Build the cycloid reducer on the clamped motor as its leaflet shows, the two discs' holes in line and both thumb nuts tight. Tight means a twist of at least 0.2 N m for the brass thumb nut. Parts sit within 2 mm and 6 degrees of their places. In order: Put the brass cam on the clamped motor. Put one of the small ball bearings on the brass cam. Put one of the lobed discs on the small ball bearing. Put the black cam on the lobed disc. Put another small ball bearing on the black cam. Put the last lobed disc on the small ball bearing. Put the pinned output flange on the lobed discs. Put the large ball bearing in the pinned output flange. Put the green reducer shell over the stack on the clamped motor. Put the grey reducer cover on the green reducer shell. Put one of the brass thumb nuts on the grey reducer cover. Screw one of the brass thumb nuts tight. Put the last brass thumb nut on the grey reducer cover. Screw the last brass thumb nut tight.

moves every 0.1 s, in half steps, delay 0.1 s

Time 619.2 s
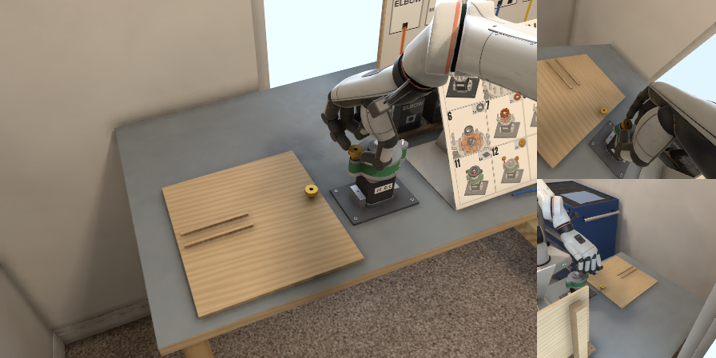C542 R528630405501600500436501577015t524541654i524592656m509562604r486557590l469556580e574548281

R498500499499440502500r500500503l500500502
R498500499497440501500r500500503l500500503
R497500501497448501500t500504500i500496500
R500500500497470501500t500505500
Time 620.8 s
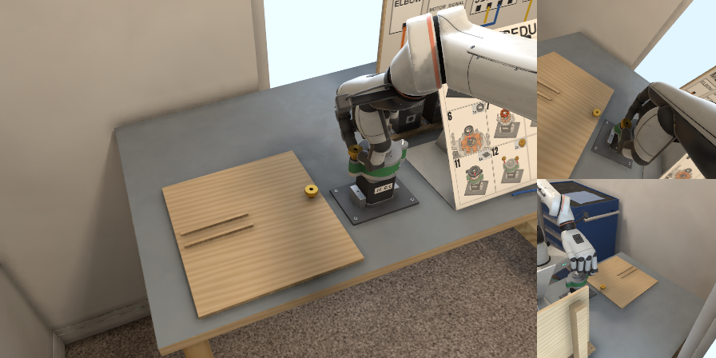C542 R529630404499600499474501596006t522546654i525586656m509562592r486558583l470559575e575549278

R497498497501546498500t503503499i500498499m500502498r500502497
R496498498501548498500i500498499
R496498498501556498500t502502499i500498499m500501501r500502500l501499501
R496498498501566498500t502503499m500500502r500501502
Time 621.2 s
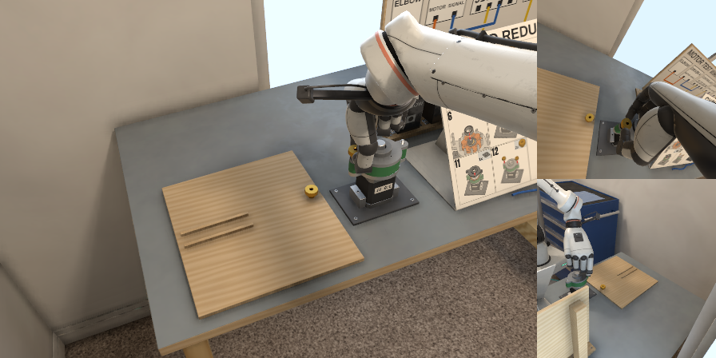C542 R529630404499600499510501600009t523545654i525587656m509563590r486560580l469560573e576549278

R496498498501574498500r500500501
R498498499499554497500t501502499i500499499m500500499
R497500501499522497500t500500499i500501500r500500498l500501499
R499498502499506497500t500499500
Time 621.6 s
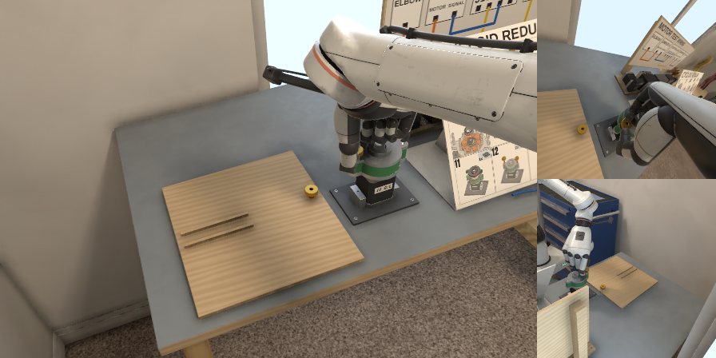C542 R529630403499600500551500586009t523545655i525588656m509563591r486560581l469559574e572548285

R499498502t501498500i500502500r500500499
Rt501498500i500502500
Rt501498500i500503500
Rt500498500
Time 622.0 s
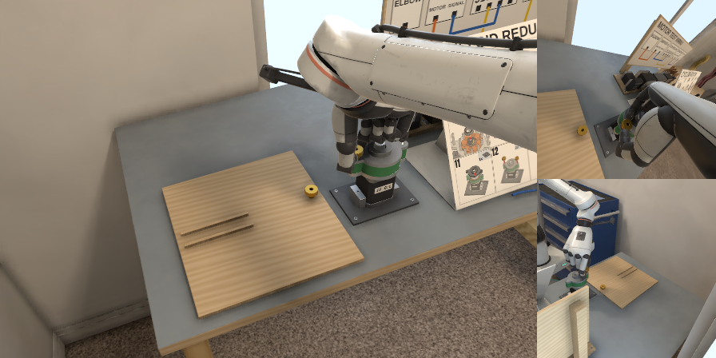C542 R528630404500600500552500585014t523542655i525591656m509563590r486560580l469560573e571549287

hold
Rm500499502r500499502l500499502
R501500498500478500500t501500500m500499508r500498506
R500500500500448500500m500498510r500499505l501496505
R502498501500432500500t501501500m500499510r500498509l502496506
